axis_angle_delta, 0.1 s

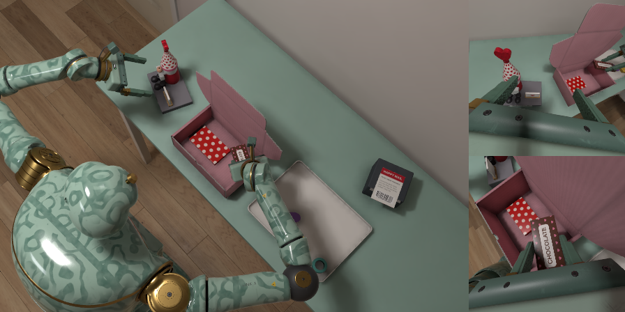R 536 -92 120, 30 49 -82, 86 -51 1, 50. L 507 289 235, 67 -47 -58, -58 -81 -1, 110. Base. Camera 122 -410 1439, 29 25 -93, 67 -75 1

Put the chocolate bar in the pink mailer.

right position: 0.0 3.0 0.0; rotation: 0.00 0.00 1.00 9.5; gripper: 4.7
left position: 0.0 0.0 0.0
base: 0.0 0.0 0.0
